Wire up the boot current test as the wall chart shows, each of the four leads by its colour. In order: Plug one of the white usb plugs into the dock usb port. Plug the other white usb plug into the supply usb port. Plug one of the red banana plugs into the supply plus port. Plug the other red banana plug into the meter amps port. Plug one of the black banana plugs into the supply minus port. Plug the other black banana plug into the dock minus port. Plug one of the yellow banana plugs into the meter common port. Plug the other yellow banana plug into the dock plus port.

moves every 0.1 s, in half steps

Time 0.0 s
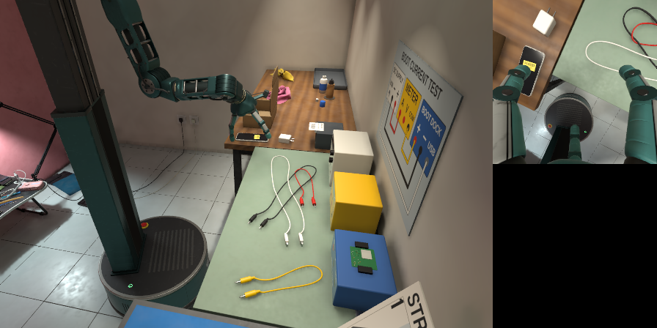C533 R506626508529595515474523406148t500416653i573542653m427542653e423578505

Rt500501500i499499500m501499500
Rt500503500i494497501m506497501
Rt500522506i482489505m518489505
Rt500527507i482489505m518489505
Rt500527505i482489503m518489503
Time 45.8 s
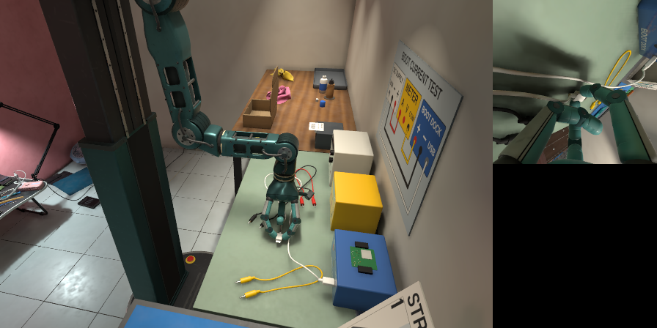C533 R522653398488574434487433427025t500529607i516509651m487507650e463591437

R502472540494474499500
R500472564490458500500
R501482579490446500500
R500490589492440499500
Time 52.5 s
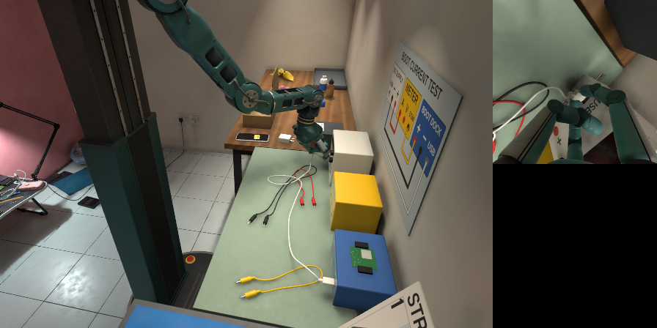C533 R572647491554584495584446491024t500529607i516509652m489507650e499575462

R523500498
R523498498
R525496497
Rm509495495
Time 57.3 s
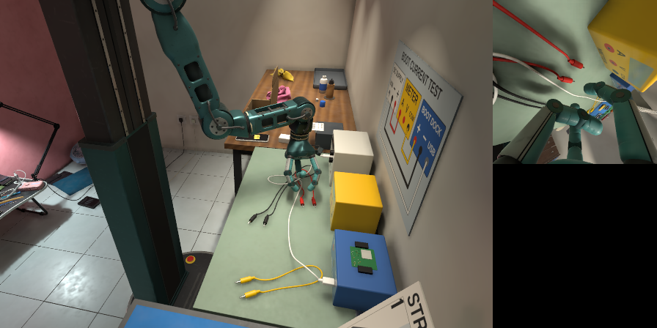C533 R544643439503577436504436423037t500529607i522513653m478513652e479588445

hold
hold
Ri493496500m507496500
R500500500
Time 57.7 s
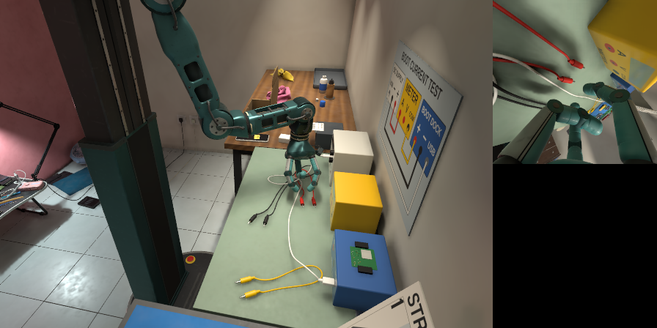C533 R544643439503577436504436423033t500529607i519511653m481511652e479588445

hold
hold
hold
hold
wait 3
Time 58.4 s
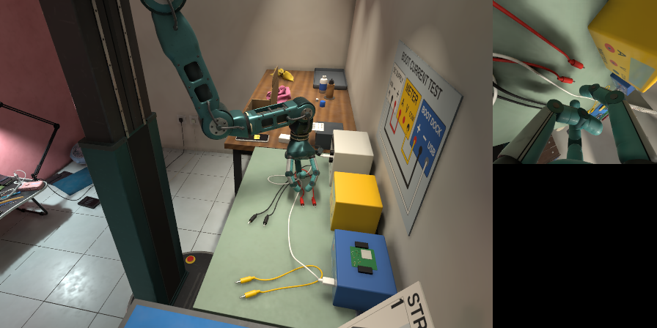C533 R544643439503577436504436423026t500529607i515509653m485509652e479588445

R502526499499496498500
R506552498499490498500
R503560498
R503546500
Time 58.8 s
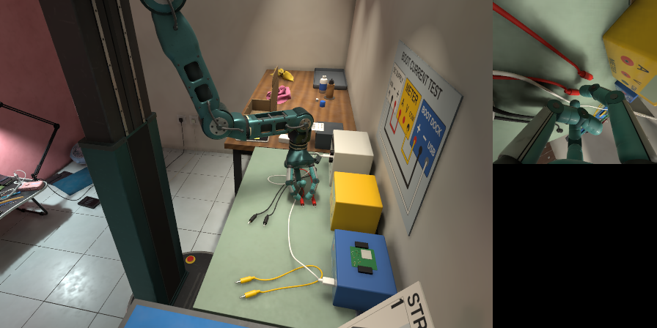C533 R545653438506576435507435424026t500529607i515509653m485509652e479588445

R500526500
R500510500
hold
Ri501501500
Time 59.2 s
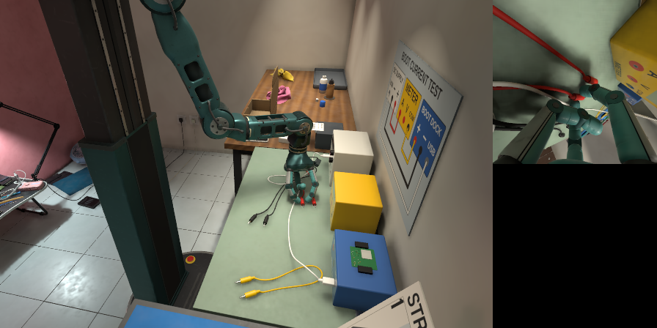C533 R545655438506576436507435424026t500529607i515509653m485509652e480587445

hold
hold
Ri501501500m500500501
R500502500
hold
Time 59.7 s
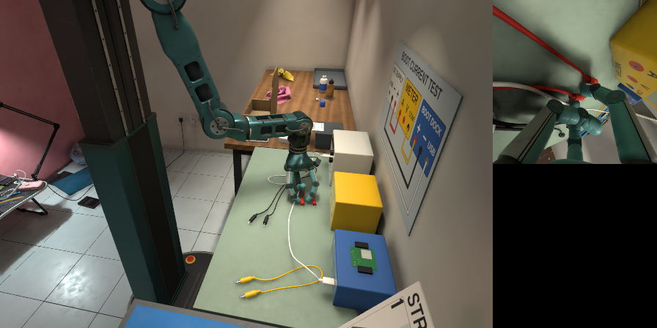C533 R545655439506576436507435424028t500529607i516509652m484509653e480587445

Ri499500500
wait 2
Rm500500499
R500500500
hold
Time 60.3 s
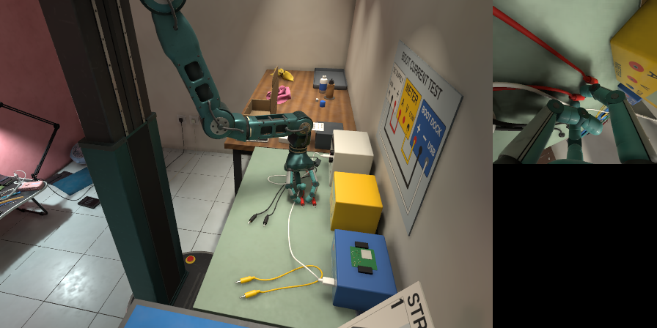C533 R545655439506576436507435424027t500529607i516509652m484509652e480587445

hold
hold
hold
Ri489494497m510494498
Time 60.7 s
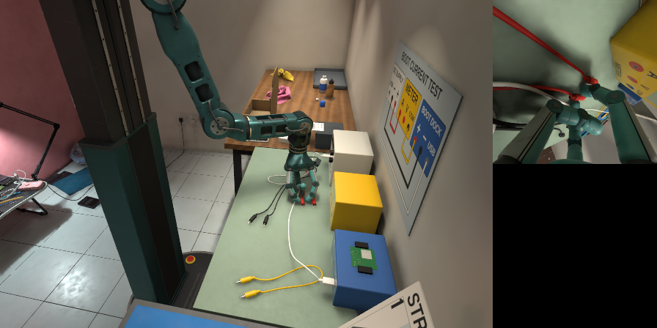C533 R545655439506576436507435424027t500529607i516509652m484509652e480587445

Ri484491491m516491491
Ri484491491m515491491
R500502500i485491490m515491490
Ri485491490m515491490
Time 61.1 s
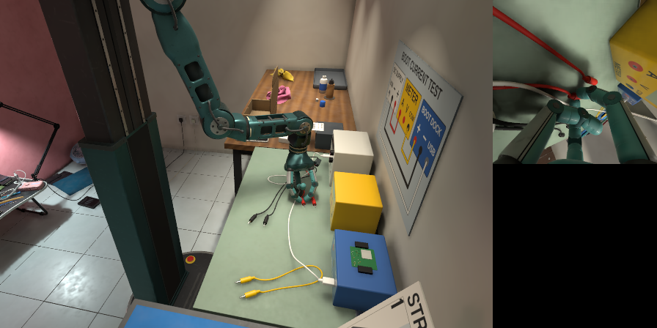C533 R545655439506576436507435424019t500529607i510506650m489506651e480587445

hold
Rt500500498
Rt500500497
hold
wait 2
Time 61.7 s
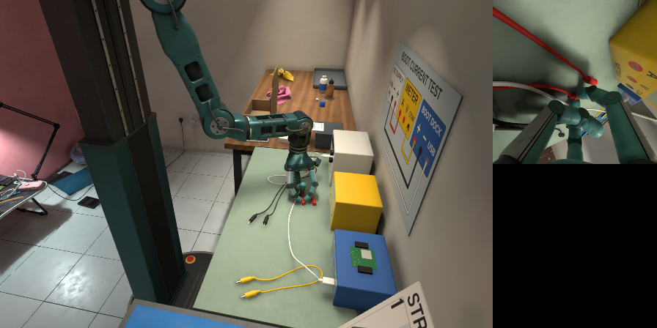C533 R545655439506576436507435424019t500529604i510506650m489506651e480587445

R501472504498496501500
R501446509497488500500
R506446522494472499500
R505468534492456499500
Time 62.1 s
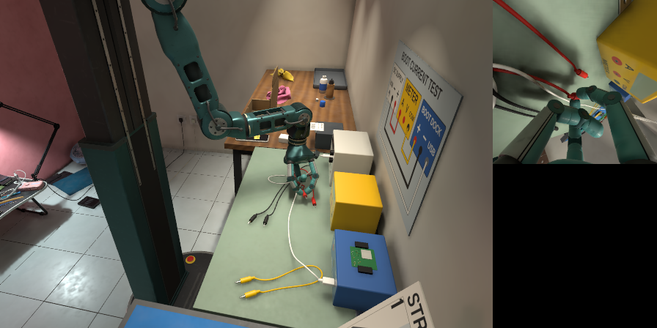C533 R546647441512575435514434426019t500529604i510506650m489506651e478588446

R509480543490444497500
R509482543492442496500
R512482543495442496500
R511484542496442498500
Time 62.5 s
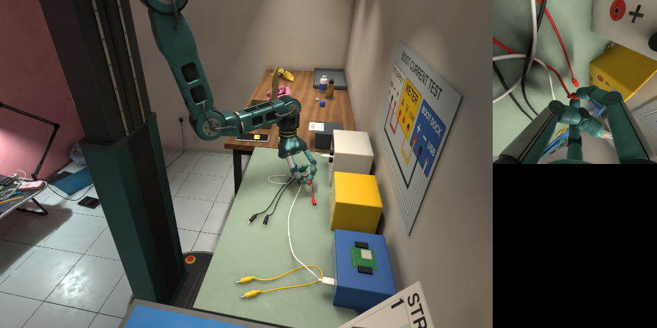C533 R548643450539571442539430441019t500529604i510506650m489506651e472589446

R511484542498440501500
R511482539501440502500
R514482539504442505500
R514484539503442508500
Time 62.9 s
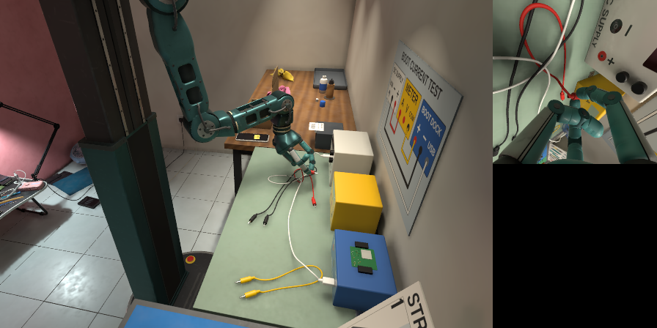C533 R551639459559572463561430462019t500529604i510506650m489506651e469590445

R514484537503446508500
R514486532503452508500
R521494522503464508500
R527500510501478504500
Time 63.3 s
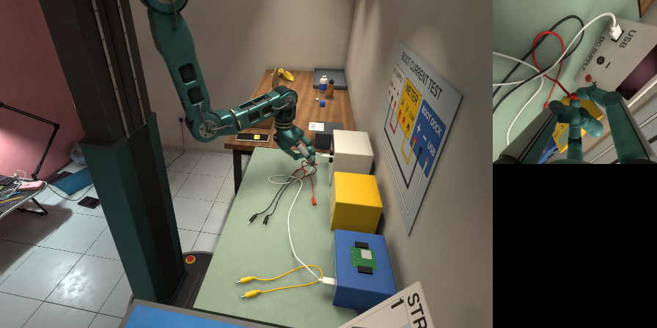C533 R555637466564576486574435484019t500529604i510506650m489506651e471589445

R520502503500490503500
R508502501
hold
hold
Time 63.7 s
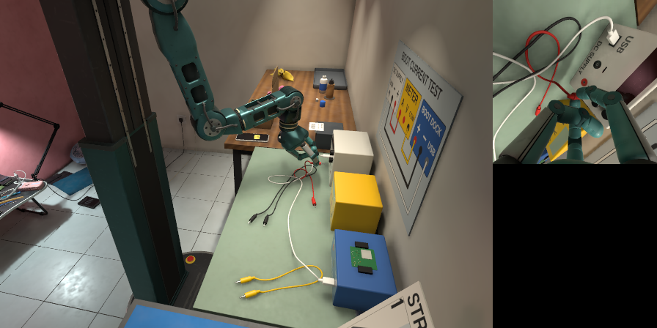C533 R558637466563577489576436487019t500529604i510506650m489506651e473589446

R504514502
R509528506500498500500
R513538508
R513536508
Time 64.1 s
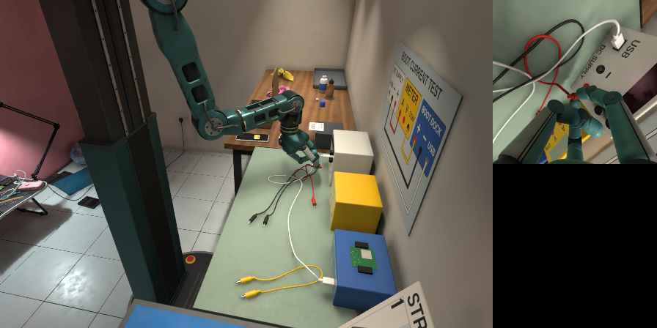C533 R559642467563577489576436488019t500529604i510506650m489506651e475589447

R515526504
R517516500
R514508499
R512502499
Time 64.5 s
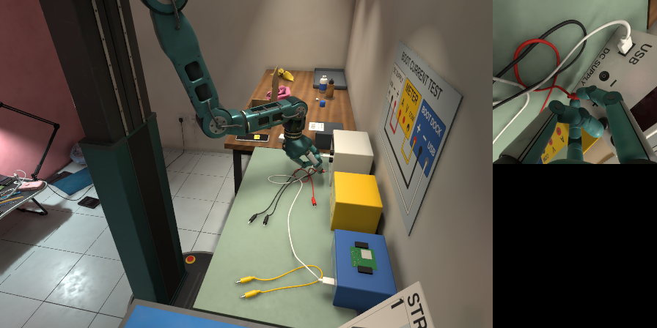C533 R562646467563577489576436488019t500529604i510506650m489506651e478588447

R509500499
R509500499
R509500499
R508498497
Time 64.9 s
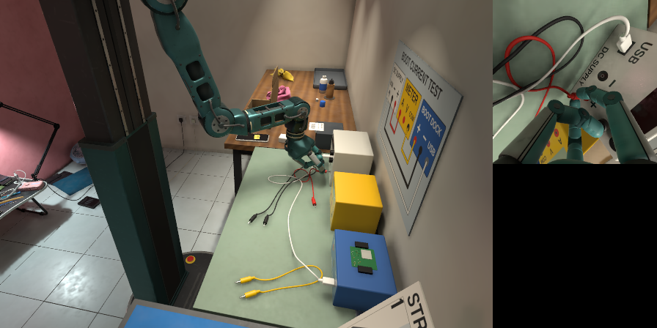C533 R564646467563577489576436488019t500529604i510506650m489506651e479587448

hold
hold
R504500502
hold
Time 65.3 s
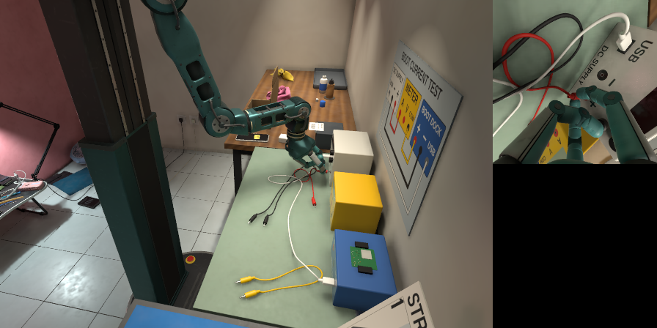C533 R564646467563577489576436488019t500529604i510506650m489506651e480587448

hold
R506500501502498499500
R507500500
R507500500
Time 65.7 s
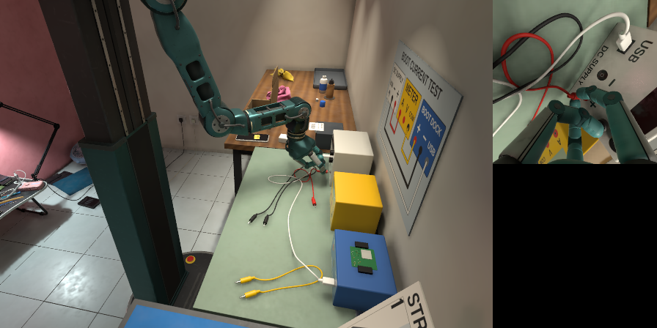C533 R565646467563577490576436488019t500529604i510506650m489506651e480587448

R510500500
hold
hold
hold
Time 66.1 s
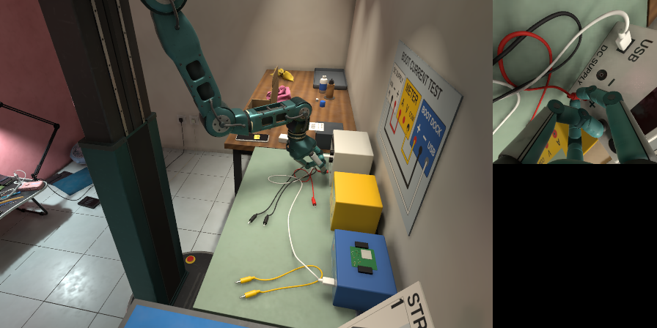C533 R565646467564577490576436488019t500529604i510506650m489506651e480587448

hold
R506500501
R508500501
hold
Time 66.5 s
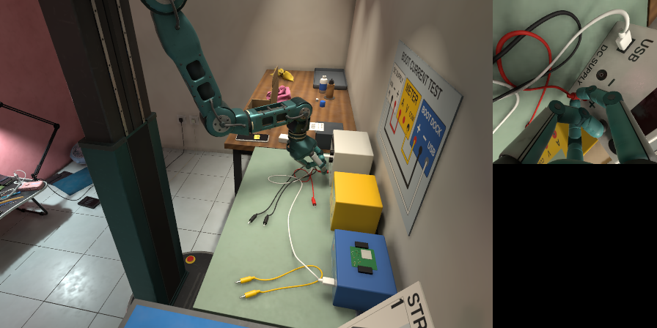C533 R565646467563577490576436488019t500529604i510506650m489506651e480587448

hold
Ri502501499m498501499
Rt500500501i507504499m493504499
Rt500500502i507504499m493504499
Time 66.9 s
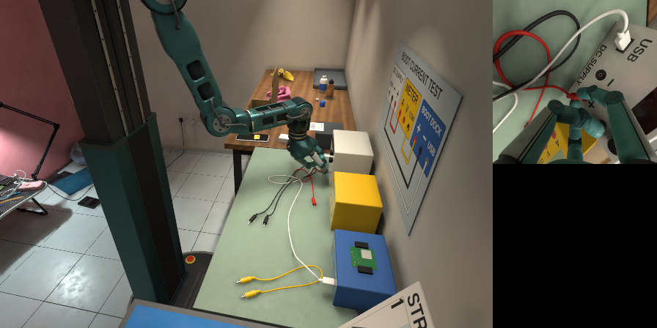C533 R566646467564576490575435488022t500529604i512507649m487507650e481587448

Rt500500502i507504498m492505499
Rt500500502i505503502m496502502
Ri502501503m500500503
Rt500500498i499499503
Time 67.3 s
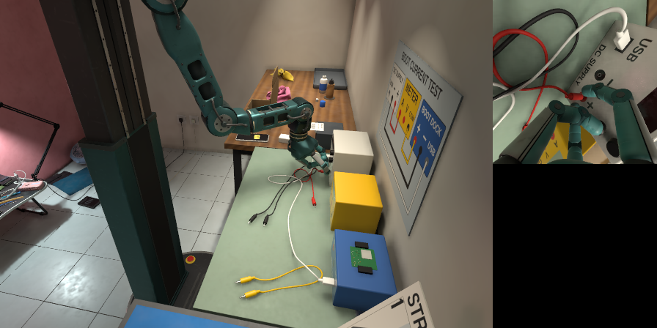C533 R567646467564576490575436488033t500529607i519511650m480511651e481587448

R500500500i498499502
hold
hold
R496504501498506501500
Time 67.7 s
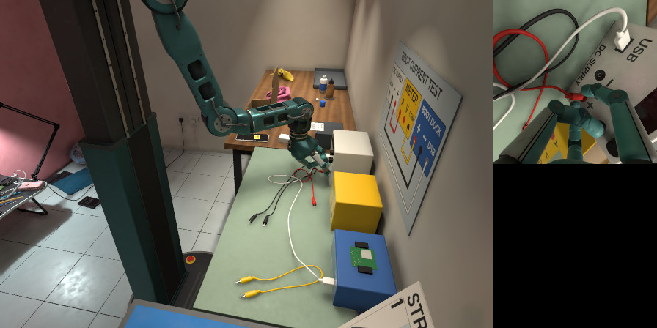C533 R567646467564576490576436488030t500529604i517510652m482510652e481587448

R491506501497512500500t500500501
R491506501499510498500
Rt500500502
hold
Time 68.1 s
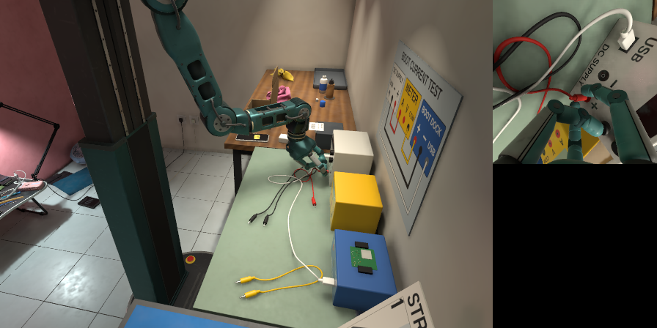C533 R565647467563576486574435484030t500530605i517510652m482510652e480587448

hold
Ri487492495m512493497
Ri484491491m516491491
Ri485491491m516491491
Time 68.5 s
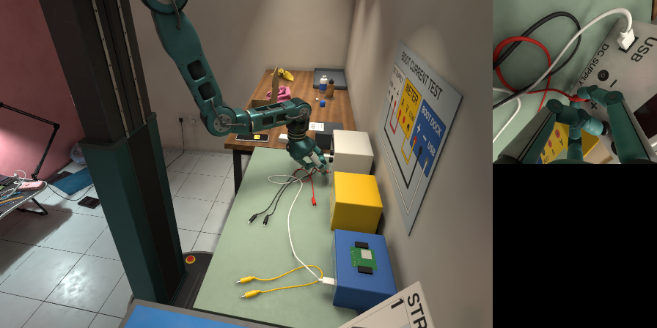C533 R565647467563576486574435484021t500530606i511507650m488507650e480587448

Ri485491490m515491490
Ri485491490m515491490
hold
hold
hold
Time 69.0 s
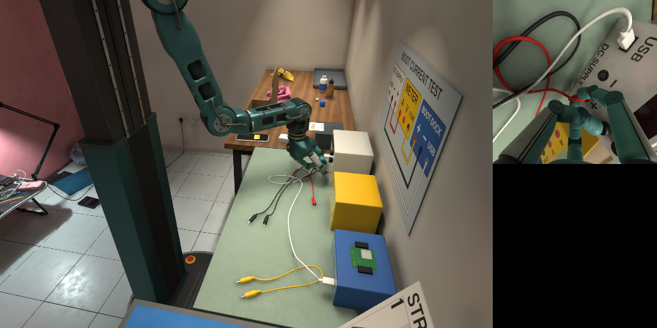C533 R566647467563576486574435484021t500529606i511506650m488507650e481587448

Rt500500498
hold
hold
R504500499
R509500499
